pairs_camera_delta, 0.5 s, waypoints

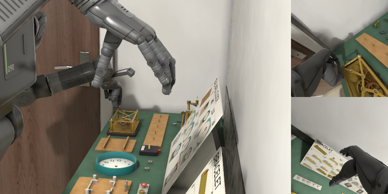R -23 -24 738, -2 96 29, 99 6 -12, 96, tips 15 -12 123, 21 106 124, 4 106 125, -13 107 122, -28 104 102. L -112 44 1796, 7 95 30, -17 31 -94, 3, tips 18 -34 106, 18 -59 108, 7 -45 64, -10 -41 58, -22 -42 52. Base. Camera 621, 2 -96 -28

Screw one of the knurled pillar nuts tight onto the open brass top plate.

R: position x=+0 y=+0 z=+0 rotation rx=+0.1 ry=+0.0 rz=+0.0 thumb thumb_x=+0 thumb_y=+0 thumb_z=+0 | L: position x=-2 y=+8 z=+6 rotation rx=-0.1 ry=+0.0 rz=-0.1 grip=-3 thumb thumb_x=+1 thumb_y=-2 thumb_z=-1 index index_x=+1 index_y=+4 index_z=-2 middle middle_x=+0 middle_y=+0 middle_z=+0 ring ring_x=-1 ring_y=-1 ring_z=+0 little little_x=+1 little_y=+1 little_z=+1 | base forward=+0 left=+0 turn_left=+0.0
